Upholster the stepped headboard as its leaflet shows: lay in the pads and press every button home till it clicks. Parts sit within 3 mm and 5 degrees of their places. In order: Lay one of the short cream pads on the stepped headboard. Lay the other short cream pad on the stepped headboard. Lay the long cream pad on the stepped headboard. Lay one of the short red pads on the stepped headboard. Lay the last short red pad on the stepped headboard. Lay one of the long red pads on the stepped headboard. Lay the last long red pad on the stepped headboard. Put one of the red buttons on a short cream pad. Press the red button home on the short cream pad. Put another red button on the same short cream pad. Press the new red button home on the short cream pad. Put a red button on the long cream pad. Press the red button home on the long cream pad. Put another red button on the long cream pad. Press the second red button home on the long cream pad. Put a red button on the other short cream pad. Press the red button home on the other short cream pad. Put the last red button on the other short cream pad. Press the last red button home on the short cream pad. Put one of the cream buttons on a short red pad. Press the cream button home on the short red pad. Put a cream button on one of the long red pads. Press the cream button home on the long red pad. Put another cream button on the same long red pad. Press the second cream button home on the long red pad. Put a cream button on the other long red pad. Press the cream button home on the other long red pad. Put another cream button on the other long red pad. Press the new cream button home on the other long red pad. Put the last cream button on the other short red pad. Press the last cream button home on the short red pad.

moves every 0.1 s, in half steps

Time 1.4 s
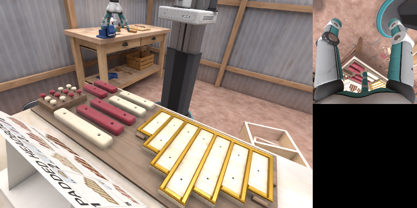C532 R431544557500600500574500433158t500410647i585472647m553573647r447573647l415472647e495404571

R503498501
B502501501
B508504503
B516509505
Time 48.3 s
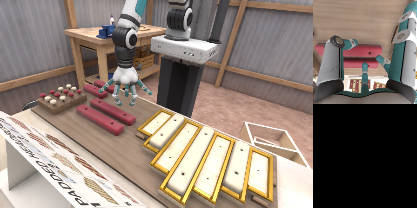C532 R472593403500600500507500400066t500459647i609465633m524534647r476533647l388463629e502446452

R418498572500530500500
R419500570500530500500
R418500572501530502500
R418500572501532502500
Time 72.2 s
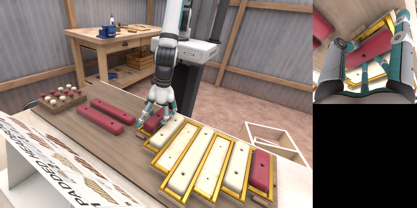C532 R511602385500600500584500446052t500466646i600467640m520528646r480528646l406470644e520452437

R499512503
R499508503
R499504503
R499504503
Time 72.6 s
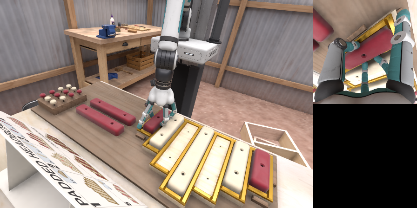C532 R511604385500600500584500446052t500466646i600467640m520527646r480528646l406470644e520453436

hold
hold
R498498501
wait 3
Rt500509497m498493498r502495498
Rt500504498m499497499r501498499
Rt500499500m500501500r499500500
hold
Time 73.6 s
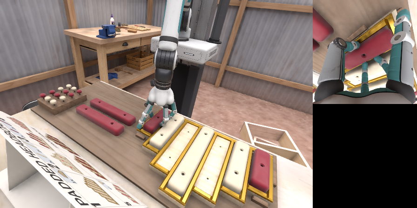C532 R511604385500600500584500446054t500465647i600467640m520528646r480528646l406470644e520453436

Rm501501500r499501500
R499500503t500499500
Rt500498500m502502500r498502500
Rt500498500r498502500
Rm503502500
Rm503502500r498502500
hold
R501494502t500499500m503504501r497504501
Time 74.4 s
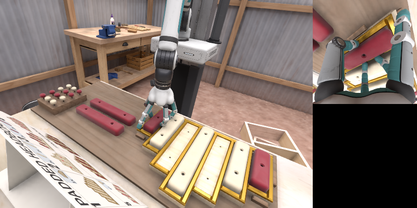C532 R511604385500600500584500446058t500462647i600467640m522530645r478530645l406470644e520453436

R499488503m503504501
R495472503500502500500m502504501r498504501
R490454504500506500500m500501500r499502500
R479456508500518500500t500498500i505498496r501500500l492497495
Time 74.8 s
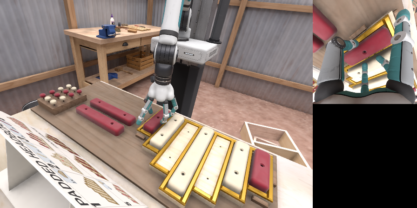C532 R510598385500600500583500444065t500461647i600467640m524533646r476534646l406470644e520450440

R465470513500530500500i507498495r501499500l487496491
R456482514500534500500i507498494l487496491
R455490515500534500500i507498494l489497491
R455494515500536500500i507498494l493497493
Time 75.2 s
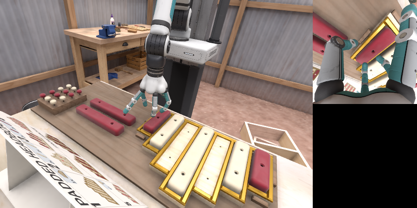C532 R502593388500600499567500426065t500460647i607465634m524533646r476533646l393465634e517447444

R455496515500536500500i506498495l495498495
R455498515500536500500m500500501
R456500516500536500500
R458500515500536500500r499500500l499500499
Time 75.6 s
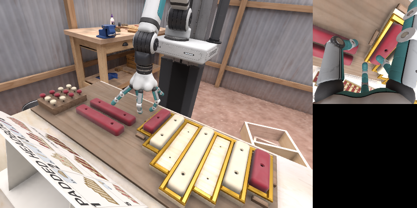C532 R493593390500600500547500411065t500460647i613463629m524533647r477533646l388464630e512447446

R456498514500536500500
R455498515500534500500
R455500515500536500500
R455500515501536502500
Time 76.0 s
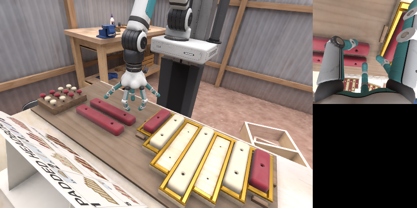C532 R482593394500600500517500401065t500460647i613463629m524533647r476533646l388464629e507447447

R455498515501534502500
R458498515500536500500
R458500515500536500500
R456500516500536500500
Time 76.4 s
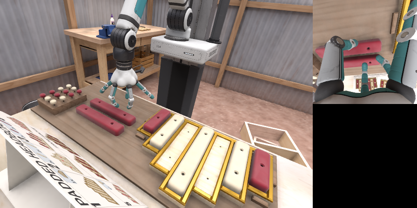C532 R472593397500600500489500401065t500460647i613463629m524533647r476533646l388464629e503448449

R456502516500536500500
R455504515500536500500
R456506514500534500500
R459508514498532501500
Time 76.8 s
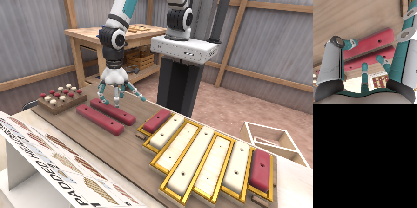C532 R463594400500600500462500407065t500460647i613463629m524533647r476533646l388464629e497450450

R464512514501528502500
R473516510501522502500
R483520506500514500500
R492514503
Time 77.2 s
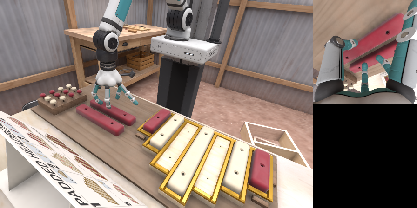C532 R457598402500600500447500415065t500460647i613463629m524533647r476533646l388464629e493453449

R497504502
R499500503498500501500
hold
hold
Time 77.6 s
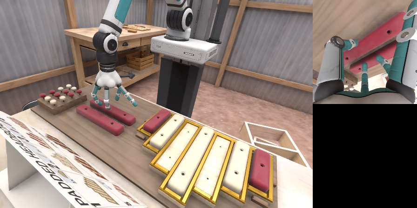C532 R456598402500600500446500416065t500460647i613463629m524533647r476533646l388464629e493453449

hold
hold
R500518500
R501536502
R499540503
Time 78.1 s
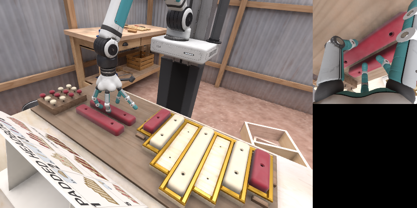C532 R457604402500600500446500416065t500460647i613463629m524533647r476533646l388464629e491456447

R498534501
R498524501
R499512503
R499504503
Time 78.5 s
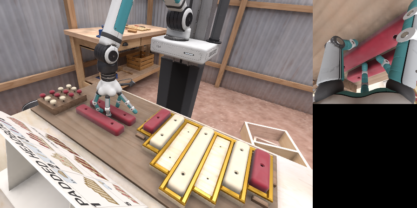C532 R456608402500600500446500416065t500459647i613463629m524533647r476533646l388464629e489459444

hold
hold
Rt500504500m497496500r502498501
Rt500506500m496495500r503497501
Rr503496500
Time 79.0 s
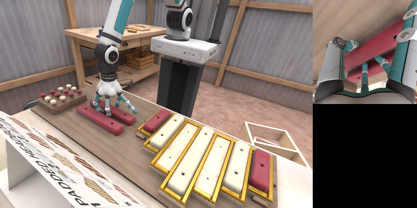C532 R456608402500600500446500416058t500464647i613463629m521530647r477531647l388464629e489459444

Rt500505500m497496500r504495500
Rt500503499m498497499r502497499l500500501
Rt500506497i498501502m496495497r503496498l502501502
Rt500510496i494502505m495492496r505494497l506502505
Ri493502506l506502505
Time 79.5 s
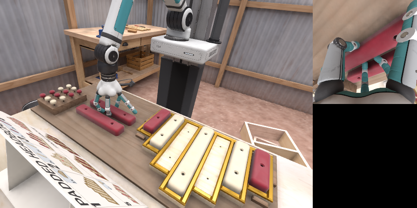C532 R456608402500600500446500416053t500466646i611464631m520528646r480528646l390464631e489459444

Ri494502505r504494498l506502505
Ri494502505l506502505
Ri494502505l506502504
Ri494502504l506502504
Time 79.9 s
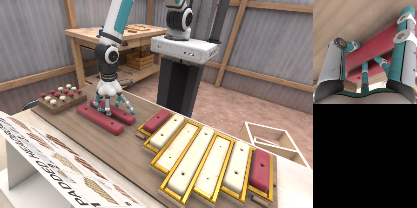C532 R456608402500600500446500416052t500466646i603467638m520528646r480528646l397467637e489459444

Rl507502504
R498488501l507502504
R498468501i495502503l507502504
R504446500500498500500i493502504r503493498
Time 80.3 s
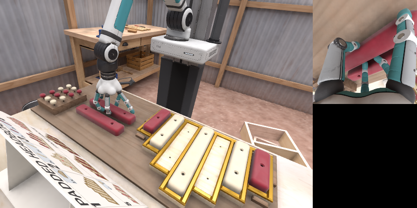C532 R456605401500600500446500416052t500466646i600467639m520528646r480528646l403468640e490457445

R512432497500496500500
R531438482500486500500l505502503
R558458465502474499500i494503504m497492498
R577478453502466499500
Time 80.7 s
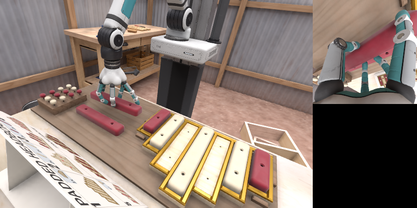C532 R464593397500600500456500410052t500466646i598468641m520528646r480528646l403468641e499450449

R582492450500464500500
R580498451499464498500
R580498451499464498500i496502503l506502503
R581498453499464498500
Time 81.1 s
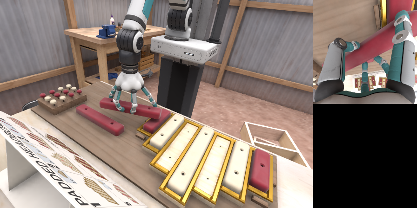C532 R483592386499600500483500401052t500466646i598468641m520528647r480528647l403468641e508450444

R581498453499464498500i497502502
R581498453500464500500i499501501l505502503
R580498451500464500500
R581498453499464498500
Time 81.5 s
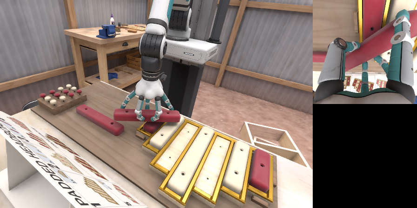C532 R501592374499600500511501401052t500466646i599467641m520528647r480528646l404468641e517452438

R580498451499464498500i501500500
R581498453499464498500
R581498453499464498500
R581498453499464498500
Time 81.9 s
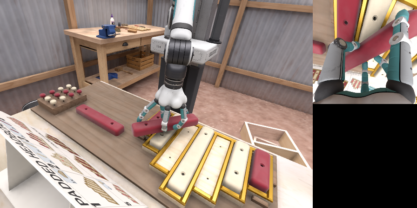C532 R520592363500600500538500408052t500466646i599467641m520528647r480528646l404468641e526455433

R582498450500464500500
R583498452500466500500
R581498453499466498500
R580498454499464498500
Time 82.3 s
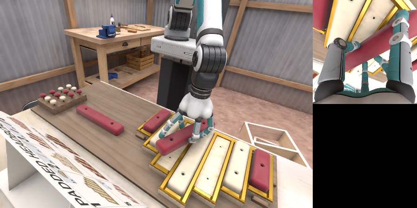C532 R536592353499600501559501419052t500466646i599467641m520528647r480528646l404468641e535461428

R581498453499464498500
R578502455499466498500
R569506459499470498500
R552510469500476500500
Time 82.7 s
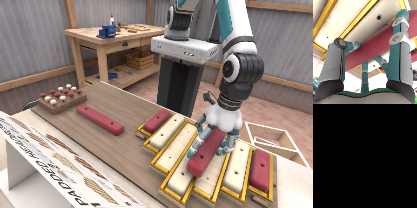C532 R556593341500600501580500440052t500466646i599467641m520528647r480528646l404468641e543470423

R531514482498486501500
R515512493497494499500
hold
R499498503
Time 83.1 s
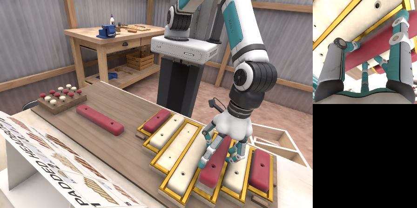C532 R560596339500600500584500446052t500466646i599467641m520528647r480528646l404468641e545474421

hold
R499498503
R499502503m497492497r502493497l505503503
R499512503
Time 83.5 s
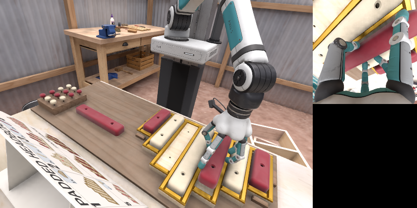C532 R560597339500600500584500446052t500466646i599467641m520528647r480528646l404468641e545474421

R501518502
R499518503
R499516503
R499514503
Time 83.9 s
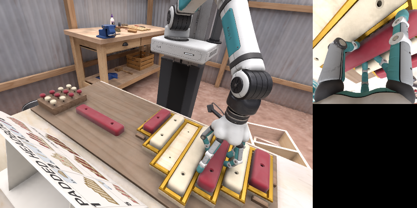C532 R560601339500600500584500446052t500466647i599467641m520527646r480528646l404468641e545477419

R499512503
R499508503
R499506503
R499504503
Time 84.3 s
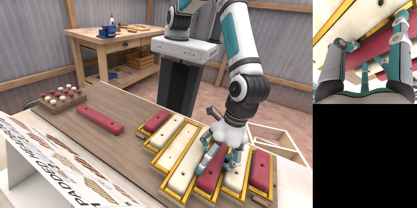C532 R560604339500600500584500446052t500466647i599467641m520527646r480528646l404468641e545478418

hold
Rt500510496r501493498
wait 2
Rt500505498i501500499m498496499r500497499l503501502
Rt500500501i501500500m500500501r501500500l501500500
Rt500499500m500501500r500501500l501500500
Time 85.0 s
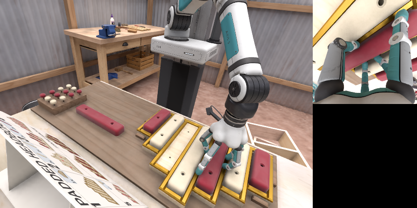C532 R560604339500600500584500446054t500465647i599466641m520528647r480529646l404468641e545478418

Rm501501500r499501500l500501500
Rt500499499i499501501
Rt500499500i498501502m501501500r499501500
Rt500497500i499501501m503503500r497503500l501501501
Ri499501501
Rt500496500m503503500r497503500
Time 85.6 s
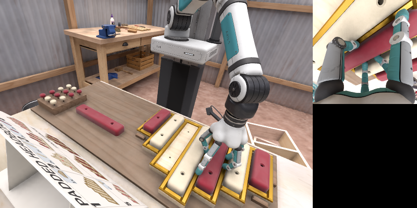C532 R560604339500600500584500446055t500464646i599466641m521529646r479529645l403468641e545478418

Ri500501500m503504500l502501501
R501496502t500494501m504505501r496505501
R501490502t500493501m504505501
R495474503t500493501m504505501r497505501
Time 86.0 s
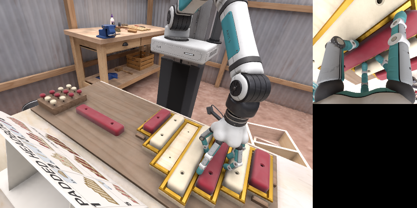C532 R560603339500600500584500446061t500462646i596468642m524530646r477531645l405468641e545478419

R488454508500504500500m503505501l499500500
R466448517500514500500t500494501i506498496m501502501r499503501l492498496
R434462530500526500500t500499500i512497492m499500500r501500500l490497494
R412480537500534500500t500502500i509498493m498499500r501499500l488496491
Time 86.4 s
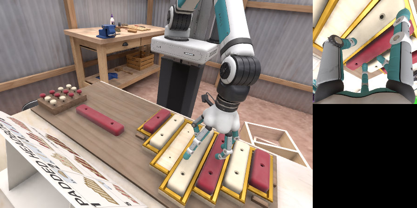C532 R552594342500600500578500437071t500456647i600467640m526534647r475535647l398467638e541469423

R407492540500536500500t500503500i511497491r501498500l491497492
R407496540500536500500i509497492m499499500l493498494
R409498539500536500500t500501500
R409498539500536500500i507498494l497499498
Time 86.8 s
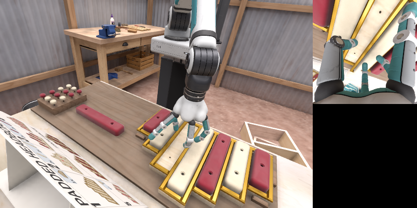C532 R529593351500600500554499416066t500459647i608465633m524533647r476533646l388464630e531462427

R407498540501536502500i504499496
R407498540501536502500i504499496
R410498541500536500500i503499497
R410498541500536500500
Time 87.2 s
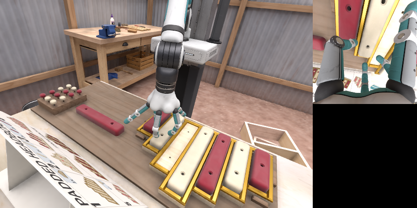C532 R509593360500600500529499404066t500459647i610464632m524533647r476533646l387463629e521459431

R407498540501536502500
R407498540501536502500i504499496
R409498539500536500500i503499497
R409498539500536500500
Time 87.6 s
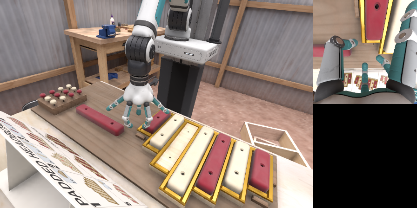C532 R488593368500600500501500400066t500459647i611464631m524533647r476533646l387463629e511457435

R407498540500536500500
R409498539501536502500
R409498539501536502500
R409500539500536500500
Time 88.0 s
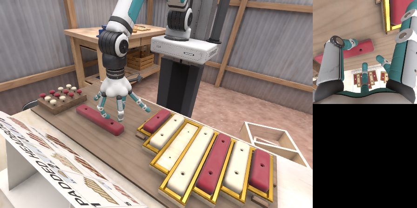C532 R470593376500600500476500403066t500459647i611464631m524533647r476533646l387463629e502457439

R407502540498536501500
R413506539499534503500
R424512534501530502500
R442518525500522500500
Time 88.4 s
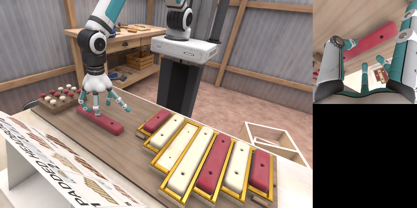C532 R451595384500600500452500412066t500459647i611464631m524533647r476533646l387463629e492459442

R465522515500514500500
R485518510
R495508503
hold
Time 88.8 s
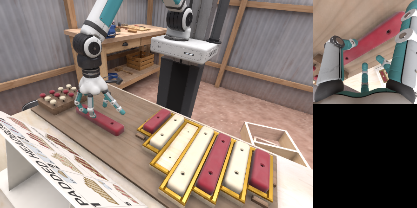C532 R446598386500600500446500416066t500459647i611464631m524533647r476533646l387463629e489462442

hold
hold
hold
R499518503
R500536504
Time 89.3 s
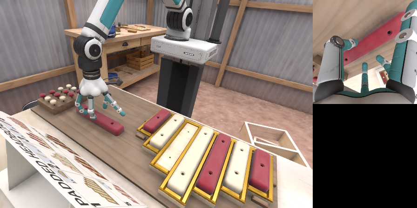C532 R446601386500600500447500415066t500459647i611464631m524533647r476533646l387463629e488463441

R499540503
R499532503
R499522503
R499512503
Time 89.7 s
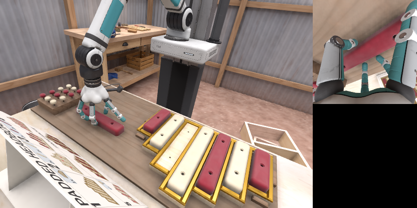C532 R446608386500600500447500415066t500459647i611464631m524533647r476533646l387463629e486468439

R498504501
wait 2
Rt500502500i502499498m499498500r501499500
Rt500506500m497496500r503496500
Rm497496500
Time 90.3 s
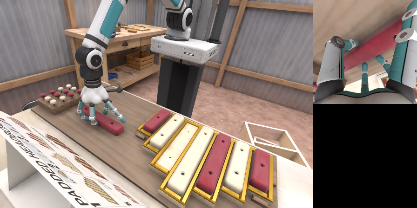C532 R446608386500600500447500415062t500461647i612463630m523532647r477532646l387463629e486468438

Rt500506500i501500499m497496500r503496500
Rt500504500m497496500r503496500
Rt500503499m499498499r501499500
Rt500506497i499500501m497496498r502497498l502501502
Rt500510496i495501504m495494497r504494497l506502505
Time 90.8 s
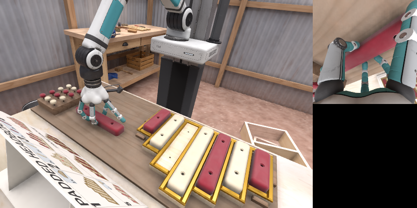C532 R446608386500600500447500415053t500466646i611464631m520529646r480529646l388464630e486468438

Ri493502506l506502505
Ri493502505m496493497r504493498l506502505
Ri494502505m496492497l506502505
Ri494502505l506502505
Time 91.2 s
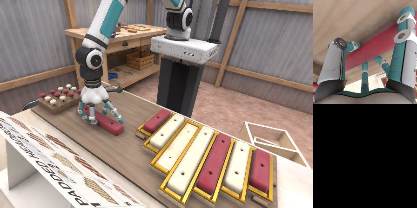C532 R446608386500600500447500415052t500467646i603466638m520528646r480528646l396466636e486468438

Ri494502504r504494498l506502504
R501496502i497501502l506502504
R501478502i498501501l506502504
R501456502i497502502m497493498l507502504
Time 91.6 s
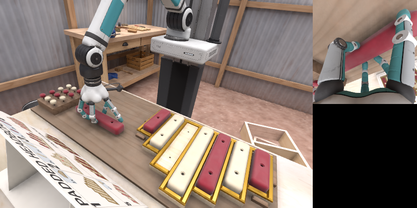C532 R447607386500600500447500415052t500467646i600467640m520528646r480528646l401468640e487467439

R507440500500496500500
R518434498500490500500i495502503l504502503
R538446490500480500500l505502503
R559466481500470500500
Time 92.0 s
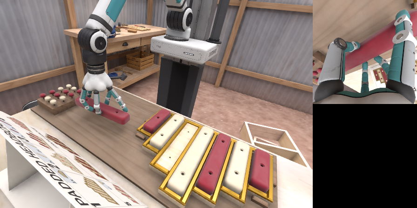C532 R451594384500600500454500411052t500467646i599468640m520528646r480528646l403468642e492459443

R569484478500464500500m496492497r503493497l502501501
R567494479502464499500i495502503l503501502
R566498477502464499500
R567500479499464498500
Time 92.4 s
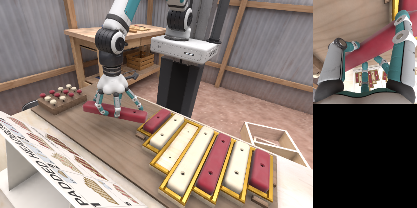C532 R468592378499600500484500401052t500467646i598467641m520528646r480528646l403468642e500456441

R568498480499464498500m497492498l502502501
R567498479500464500500
R567498479500466500500
R567498479499466498500r503493498l504502502
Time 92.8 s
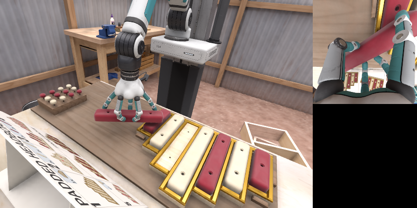C532 R484592373499600500511500401052t500467646i598467641m520528646r480528646l403468641e508455438

R565498480499464498500l505502503
R566498481500464500500
R568498480500464500500l506503503
R567498479499464498500
